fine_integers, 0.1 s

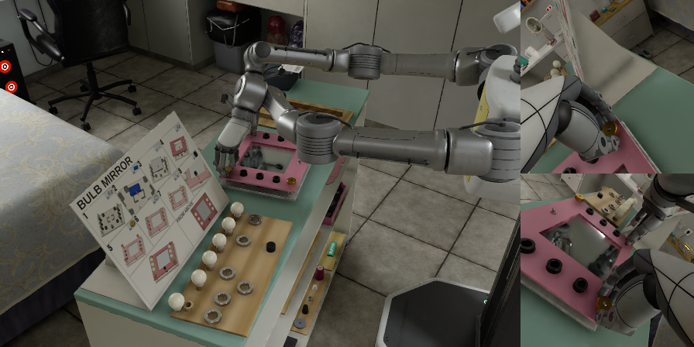R 781 -83 877, 0 0 -100, -10 100 0, 18, tips 16 34 134, 26 68 135, 7 68 134, -11 44 69. L 771 146 877, 0 0 -100, -14 -99 0, 19, tips 16 -35 134, 26 -70 135, 7 -70 135, -11 -44 70. Base. Camera 242 1255 1740, 29 -76 -59, -93 -36 -1
78112,-8257,87739,1550,-31339,41,1774,1592,3424,13359,2586,6798,13500,653,6839,13360,-1116,4368,6902,77066,14586,87697,-31331,2173,15,1910,1600,-3496,13396,2559,-7041,13527,655,-7012,13494,-1060,-4364,7015,0,0,0

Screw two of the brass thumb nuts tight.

78166,-8178,87766,789,-31443,89,274,1874,6184,12292,2386,5470,13042,638,5803,12950,-1116,4368,6611,77073,14541,87722,-31274,2944,15,308,1801,-5598,12644,2403,-6007,13221,609,-5972,13095,-1059,-4352,6717,-3,7,5
